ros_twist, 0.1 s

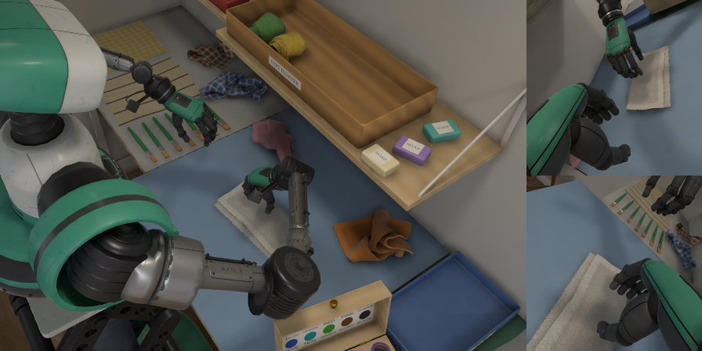R 435 21 73, 0 0 -100, -12 99 0, 50, tips 15 14 124, 21 79 125, 4 79 125, -13 80 121, -27 82 109. L 379 239 151, 10 -14 -99, -59 79 -17, 46, tips 15 -16 124, 21 -77 125, 3 -78 125, -12 -78 122, -28 -80 110. Base. Camera -26 -653 1092, 38 55 -75, 83 -56 1

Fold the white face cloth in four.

right_twist: {linear: {x: 0.007, y: -0.005, z: -0.073}, angular: {x: 0.00, y: 0.00, z: 0.00}}
right_gripper: {position: 0.052}
right_thumb: {thumb_x: 0.000, thumb_y: 0.000, thumb_z: 0.000}
right_index: {index_x: 0.000, index_y: 0.000, index_z: 0.000}
right_middle: {middle_x: 0.000, middle_y: 0.000, middle_z: 0.000}
right_ring: {ring_x: 0.000, ring_y: 0.000, ring_z: 0.000}
right_little: {little_x: 0.000, little_y: 0.000, little_z: 0.000}
left_twist: {linear: {x: 0.000, y: 0.000, z: 0.000}, angular: {x: 0.00, y: 0.00, z: 0.00}}
left_gripper: {position: 0.046}
left_thumb: {thumb_x: 0.000, thumb_y: 0.000, thumb_z: 0.000}
left_index: {index_x: 0.000, index_y: 0.000, index_z: 0.000}
left_middle: {middle_x: 0.000, middle_y: 0.000, middle_z: 0.000}
left_ring: {ring_x: 0.000, ring_y: 0.000, ring_z: 0.000}
left_little: {little_x: 0.000, little_y: 0.000, little_z: 0.000}
cmd_vel: {linear: {x: 0.000, y: 0.000}, angular: {z: 0.00}}
